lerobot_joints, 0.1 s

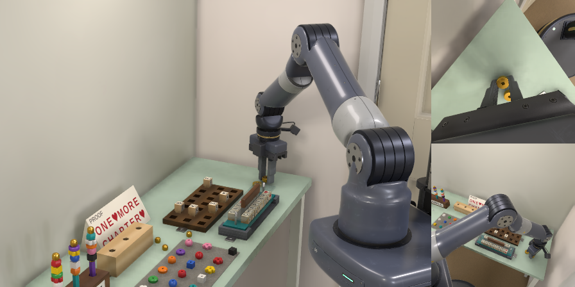R joints 96 69 57 0 54 -111, -5 -581 19, 0 0 -100, -26 97 0, 24. Torso joints 532. Base. Camera 940 1095 836, -40 -85 -35, -91 42 2
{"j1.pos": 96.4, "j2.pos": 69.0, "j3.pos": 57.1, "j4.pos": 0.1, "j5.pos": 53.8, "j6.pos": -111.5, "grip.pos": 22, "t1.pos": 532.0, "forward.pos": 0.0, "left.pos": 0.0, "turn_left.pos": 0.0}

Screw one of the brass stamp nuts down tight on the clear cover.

{"j1.pos": 96.0, "j2.pos": 65.7, "j3.pos": 59.8, "j4.pos": 0.1, "j5.pos": 54.6, "j6.pos": -114.6, "grip.pos": 0, "t1.pos": 532.1, "forward.pos": 0.1, "left.pos": 0.2, "turn_left.pos": 0.0}
